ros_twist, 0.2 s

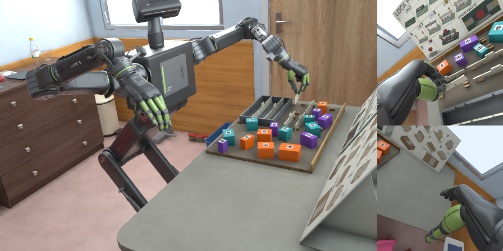R 377 -441 252, 0 0 -100, 100 0 0, 96, tips 15 -12 123, 21 106 124, 4 106 125, -13 107 122, -28 104 102. L 498 314 103, 5 1 -100, -98 -21 -5, 0, tips 15 -40 124, 24 -54 125, 6 -54 125, -9 -40 63, -21 -40 57. Camera 1075 -1122 658, -58 70 -41, 79 60 -10

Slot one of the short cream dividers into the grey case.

right_twist: {linear: {x: -0.002, y: 0.000, z: 0.001}, angular: {x: 0.00, y: 0.00, z: 0.00}}
right_gripper: {position: 0.096}
right_thumb: {thumb_x: 0.000, thumb_y: 0.000, thumb_z: 0.000}
right_index: {index_x: 0.000, index_y: 0.000, index_z: 0.000}
right_middle: {middle_x: 0.000, middle_y: 0.000, middle_z: 0.000}
right_ring: {ring_x: 0.000, ring_y: 0.000, ring_z: 0.000}
right_little: {little_x: 0.000, little_y: 0.000, little_z: 0.000}
left_twist: {linear: {x: -0.102, y: -0.013, z: 0.044}, angular: {x: -0.04, y: 0.02, z: 1.49}}
left_gripper: {position: 0.000}
left_thumb: {thumb_x: 0.000, thumb_y: 0.000, thumb_z: 0.000}
left_index: {index_x: -0.005, index_y: 0.003, index_z: -0.002}
left_middle: {middle_x: 0.000, middle_y: 0.000, middle_z: 0.000}
left_ring: {ring_x: 0.000, ring_y: 0.000, ring_z: 0.000}
left_little: {little_x: -0.002, little_y: 0.000, little_z: -0.008}
